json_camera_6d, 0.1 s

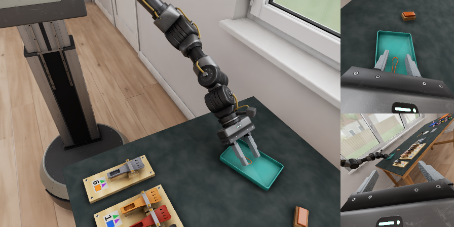R -573 31 645, 97 20 -9, -22 84 -49, 110. L 252 139 797, 46 89 -5, -81 40 -43, 45. Camera 1480, 1 -72 -70
{"right": {"position": [-0.573, 0.031, 0.645], "rotation": [0.021, -0.497, -0.867, -0.222, 0.843, -0.489], "gripper": 0.110}, "left": {"position": [0.252, 0.139, 0.797], "rotation": [0.362, -0.233, -0.903, -0.812, 0.397, -0.428], "gripper": 0.045}}

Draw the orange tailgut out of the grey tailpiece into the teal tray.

{"right": {"position": [-0.573, 0.031, 0.645], "rotation": [0.021, -0.498, -0.867, -0.222, 0.843, -0.489], "gripper": 0.110}, "left": {"position": [0.248, 0.116, 0.783], "rotation": [0.359, -0.231, -0.904, -0.813, 0.399, -0.425], "gripper": 0.057}}
